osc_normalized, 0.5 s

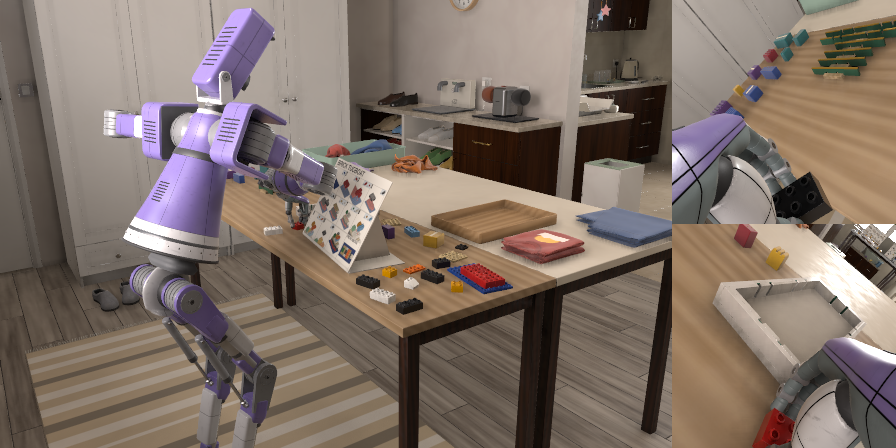R 489 128 822, 0 0 -100, 100 -6 0, 27, tips 15 25 125, 24 67 126, 6 67 125, -10 40 66. L 398 524 965, 0 0 -100, -70 -71 0, 26, tips 15 -27 124, 24 -67 125, 6 -68 125, -10 -43 56. Base. Camera -979 -1484 1498, 69 66 -30, 69 -73 -3

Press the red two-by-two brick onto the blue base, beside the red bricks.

[-0.013, -0.057, 0.402, 0.001, -0.001, 0.036, 0.77, 0.014, 0.090, -0.047, -0.006, -0.053, -0.022, -0.003, -0.058, -0.025, 0.000, 0.000, -0.023, 0.000, 0.000, 0.000, 0.000, 0.000, 0.000, 0.78, 0.006, -0.001, 0.000, 0.000, 0.000, 0.000, 0.000, 0.000, 0.000, 0.000, 0.000, 0.000, 0.000, 0.000, 0.000]
